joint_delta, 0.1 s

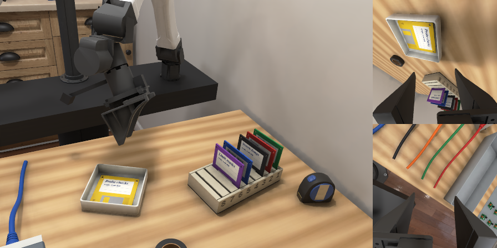R joints -58 -40 131 68 76 93, 226 -409 1004, 39 -16 -91, 45 -83 34, 75. L joints 49 23 97 46 122 106, 388 6 901, 53 19 -83, -77 52 -37, 75. Camera 959 -199 1325, -71 46 -54, 50 86 8

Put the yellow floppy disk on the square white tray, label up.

L505463454539500503500
